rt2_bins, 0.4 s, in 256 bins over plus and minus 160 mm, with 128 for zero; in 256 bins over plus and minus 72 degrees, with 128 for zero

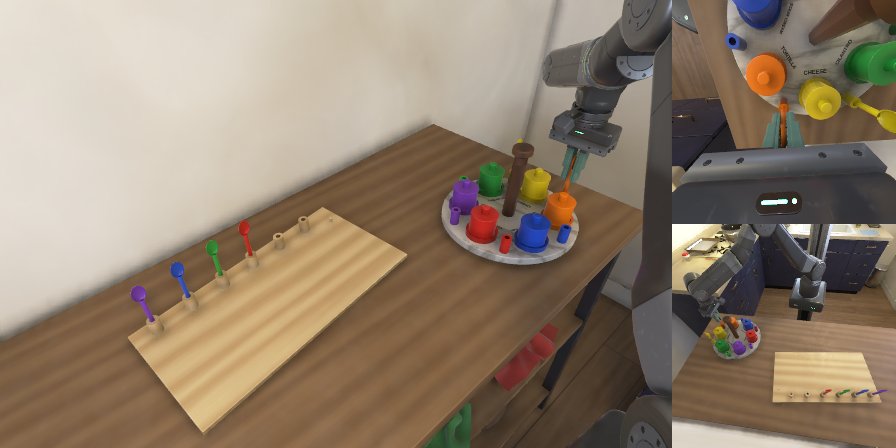R 507 -471 101, 0 0 -100, 99 14 0, 7. Base. Camera 99 313 631, 68 -36 -64, -52 -85 -7

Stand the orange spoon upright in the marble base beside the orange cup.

0 128 127 121 128 128 128 254 128 128 128
